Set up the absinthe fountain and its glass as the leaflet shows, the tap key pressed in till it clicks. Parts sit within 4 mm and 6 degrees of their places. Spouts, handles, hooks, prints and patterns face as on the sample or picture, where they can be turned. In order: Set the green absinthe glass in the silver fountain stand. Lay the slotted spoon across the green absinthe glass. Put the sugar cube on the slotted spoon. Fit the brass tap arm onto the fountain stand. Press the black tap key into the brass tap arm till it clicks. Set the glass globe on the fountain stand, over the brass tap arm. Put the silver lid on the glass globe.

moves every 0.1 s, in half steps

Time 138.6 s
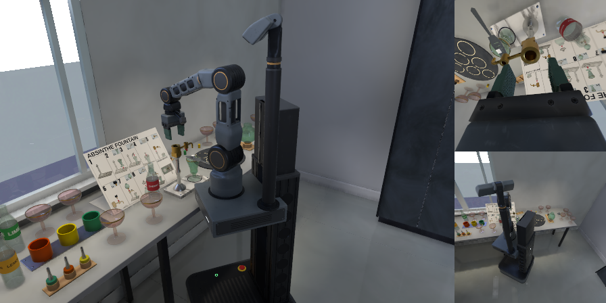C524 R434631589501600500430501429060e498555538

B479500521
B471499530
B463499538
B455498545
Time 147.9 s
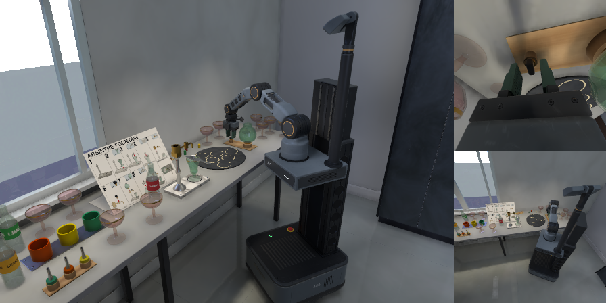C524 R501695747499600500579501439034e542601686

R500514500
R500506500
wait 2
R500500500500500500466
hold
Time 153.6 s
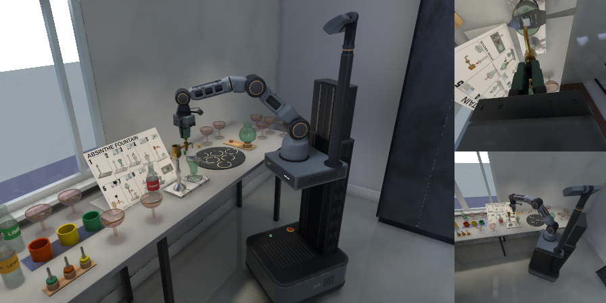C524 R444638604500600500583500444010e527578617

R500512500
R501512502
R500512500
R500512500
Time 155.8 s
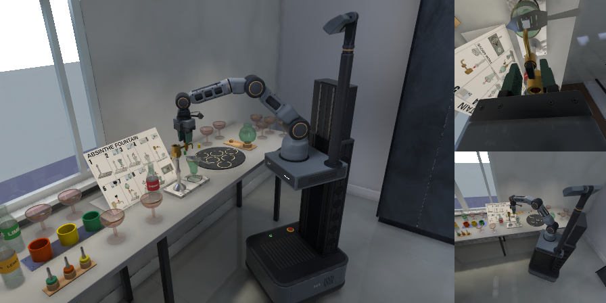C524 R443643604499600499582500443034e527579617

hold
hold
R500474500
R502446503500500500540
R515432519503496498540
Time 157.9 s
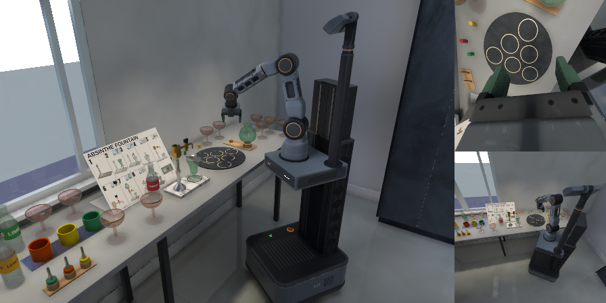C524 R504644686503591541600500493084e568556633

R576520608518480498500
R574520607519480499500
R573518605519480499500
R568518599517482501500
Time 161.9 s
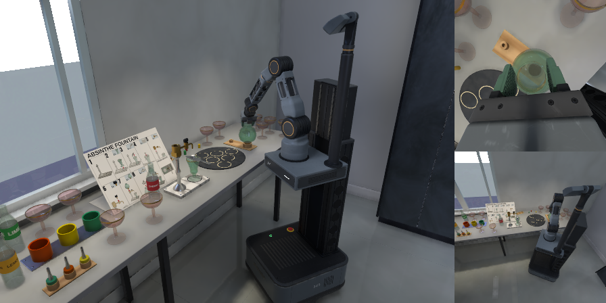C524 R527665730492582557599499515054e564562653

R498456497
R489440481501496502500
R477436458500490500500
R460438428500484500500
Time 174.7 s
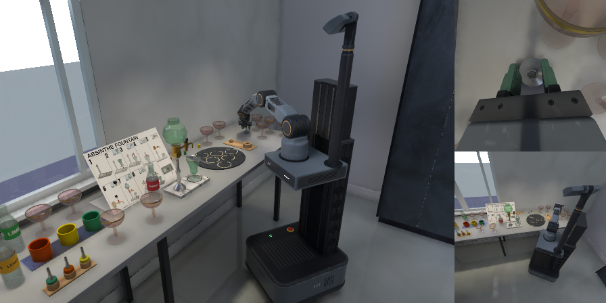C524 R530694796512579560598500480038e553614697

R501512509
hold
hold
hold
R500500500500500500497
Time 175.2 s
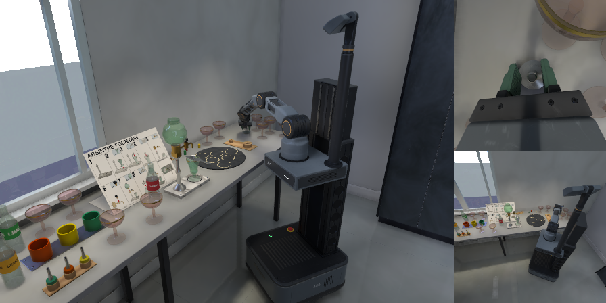C524 R530696797512579560598500480038e553617697

hold
hold
R500500500500500500497
hold
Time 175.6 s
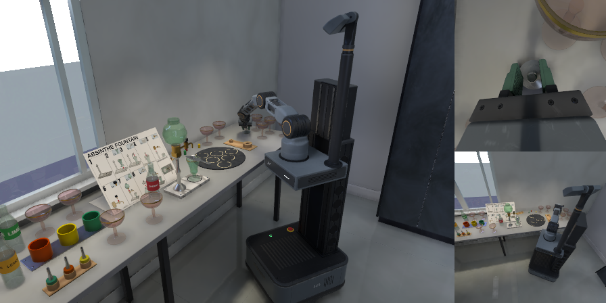C524 R530696797512579560598500480032e553617697

R500500500500500500497
hold
R500498500500500500497
hold
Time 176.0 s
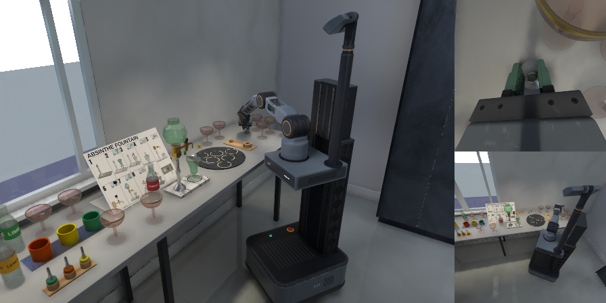C524 R530696797512579560598500480026e553617697

R500500500500500500497
hold
R500500500500500500497
hold
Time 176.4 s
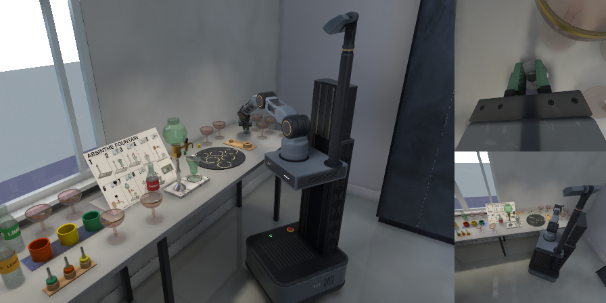C524 R530696797512579560598500480020e553617697

R500498500500500500497
hold
R500500500500500500497
hold
R500500500500500500497
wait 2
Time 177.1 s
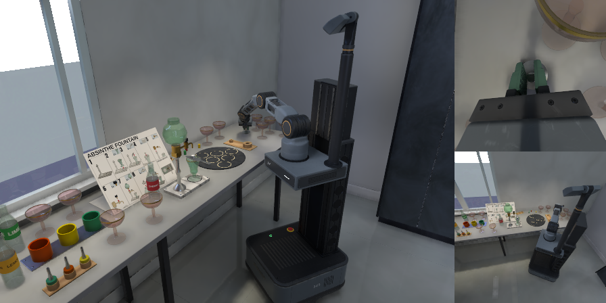C524 R530696797512579560598500480016e553617697

R498482489
R496462476
R492442467
R492434459
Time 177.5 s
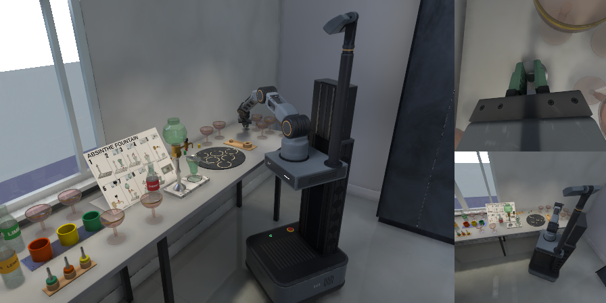C524 R529687792512579560598500480016e552608695

R488420446500498500500
R484412429500496500500
R471412413499490498500
R463422405499482498500
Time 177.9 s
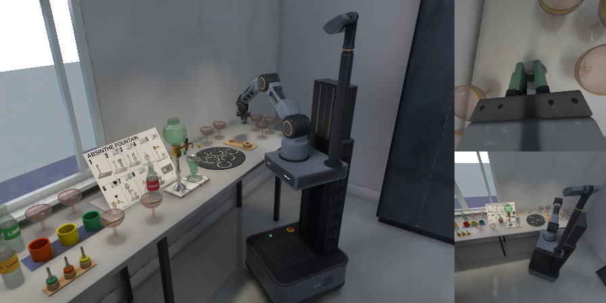C524 R524670777509579561599500485016e553588684

R456428402500478500500
R455430400498476501500
R452430400497474499500
R451432398499472498500
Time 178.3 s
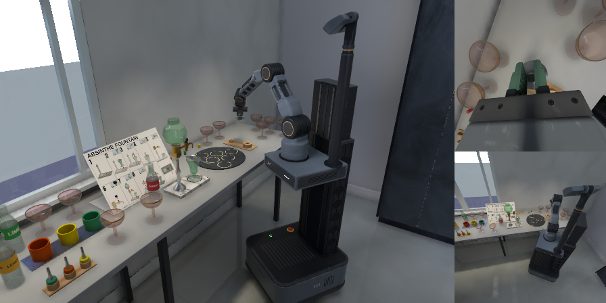C524 R515655756498579561600500503016e556572667

R451432398500472500500
R451432398498474501500
R451430398497474499500
R451430398499474498500
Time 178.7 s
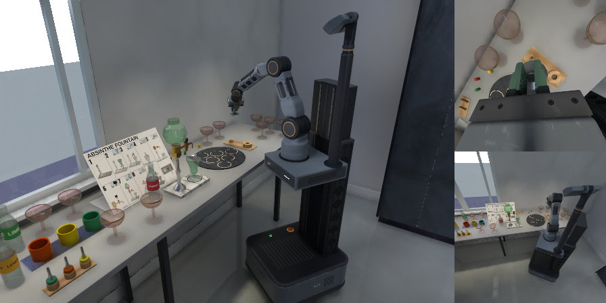C524 R504640735487579560598500522016e561562651

R451432398500474500500
R451432398498474501500
R451430398497472499500
R451430398499472498500
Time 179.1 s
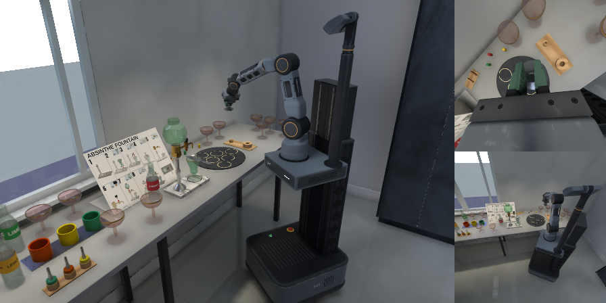C524 R495626714476579556592499540016e569557638

R451430398500472500500
R451430398498474501500
R451430398498474501500
R450430396498472501500
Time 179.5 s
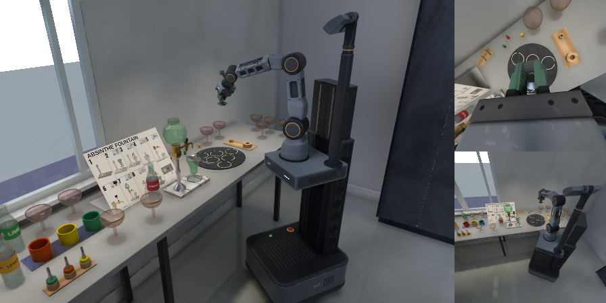C524 R485611693466579551583500556016e576555630

R450430396500472500500
R451432393499472498500
R450438392499472498500
R449444390498472501500
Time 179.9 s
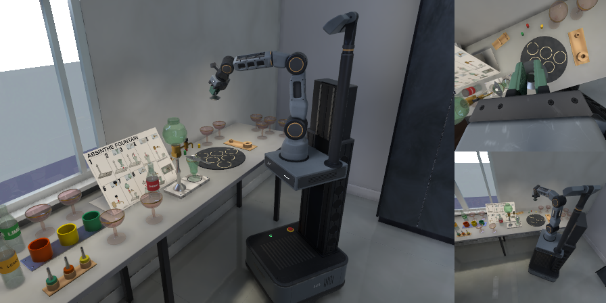C524 R475598671457579544570499571016e579555628

R448450386498470501500
R446456382498470501500
R445466381500470500500
R444476379500470500500
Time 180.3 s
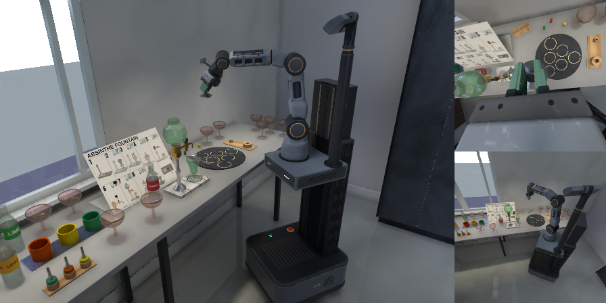C524 R464590647449579534554499584016e575555627

R444484376499468498500
R444492376497468499500
R446502375498468501500
R446508375498470501500
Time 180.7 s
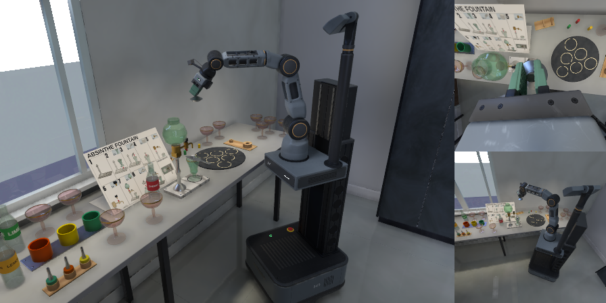C524 R453589622443579522535500594016e567557624

R446516375500470500500
R445522378500470500500
R451522386498472501500
R458520401498476501500
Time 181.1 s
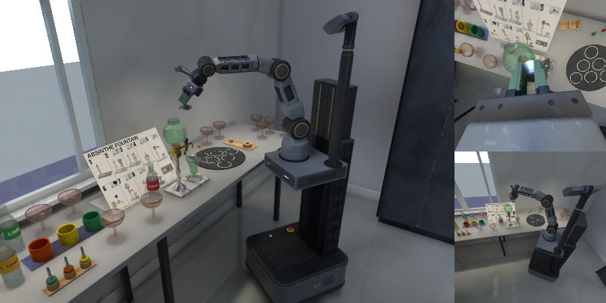C524 R442593598440579510516500599016e555560618

R467516426500482500500
R476510449500486500500
R488504474
hold
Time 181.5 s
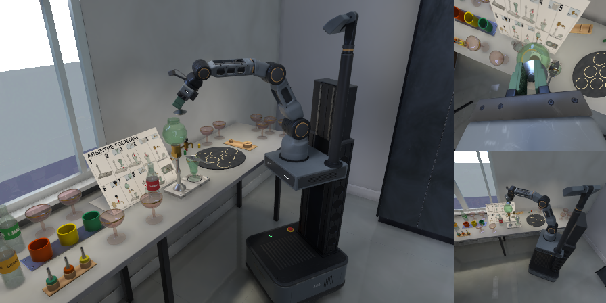C524 R438595589439579505508499600016e549564614

hold
hold
R484508501
R469514501
R460520501
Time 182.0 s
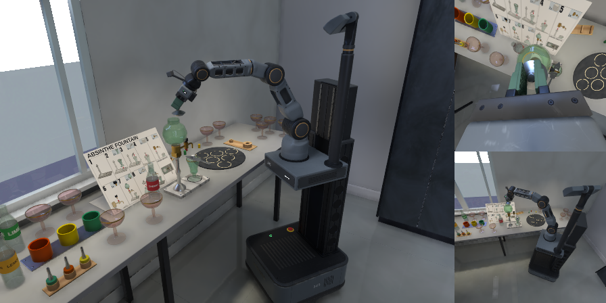C524 R435596589439579505508500600016e546565614

R463520503501500502500
R475520502
R488522501
R497518499
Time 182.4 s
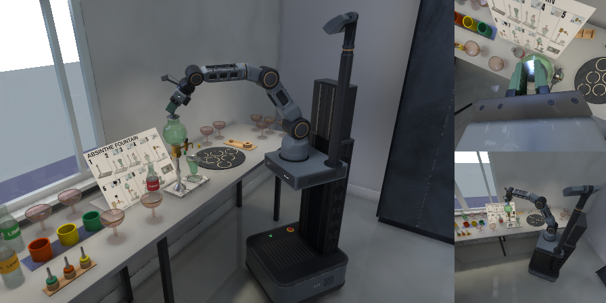C524 R430601589439579506508499600016e541568613

R500514500
R500508500
hold
hold
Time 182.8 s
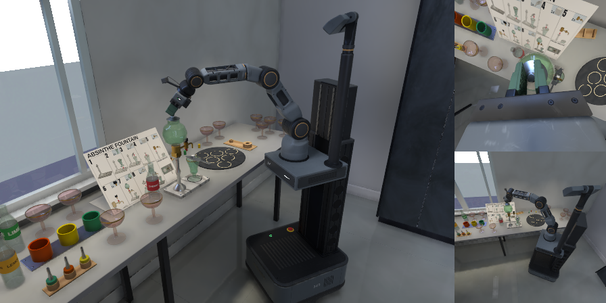C524 R430603589439579506508499600016e541568613

hold
R500500500500500500522
hold
hold
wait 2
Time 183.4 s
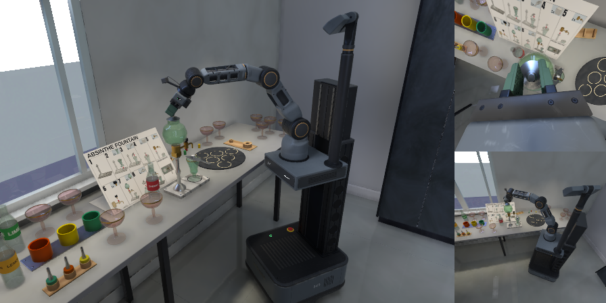C524 R430603589439579506508499600034e541568613

hold
hold
hold
R514480500
R533460499
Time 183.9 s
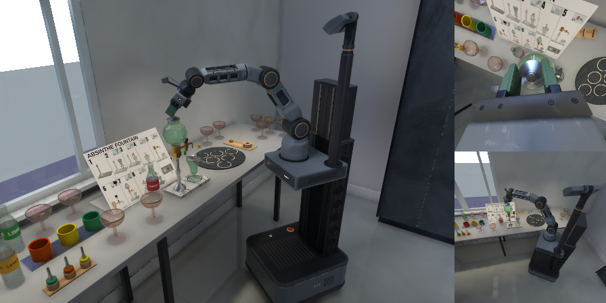C524 R431602589439579506508499600038e542568613

R559446502
R573446505500500500540
R585464513500500500540
R587484519500500500540
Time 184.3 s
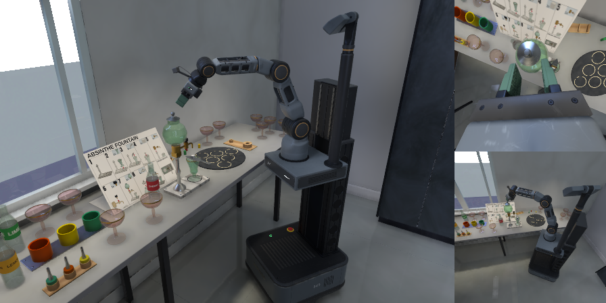C524 R445591590438579505508499600038e556560616

R571496520499500498540
R546500515499500498540
R520502508502500499540
R507502503502500499537
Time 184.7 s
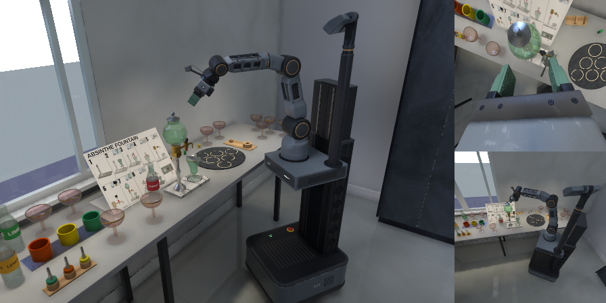C524 R456591593438579505508499600066e566557620

hold
hold
hold
hold
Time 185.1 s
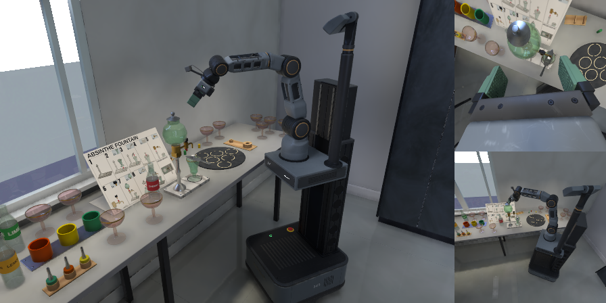C524 R456591593439579505508499600094e566557620

hold
hold
hold
hold
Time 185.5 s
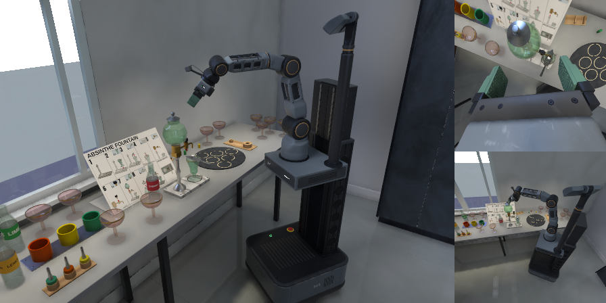C524 R456591593439579506508499600094e566557620

hold
hold
hold
hold
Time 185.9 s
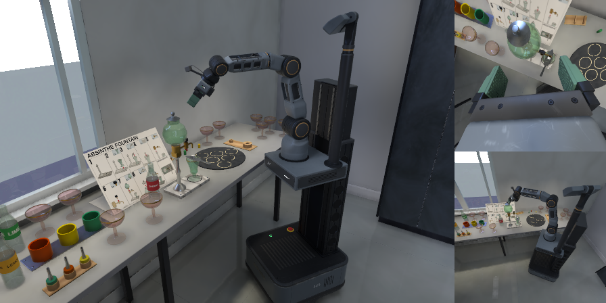C524 R456591593439579506508499600094e566557620

done
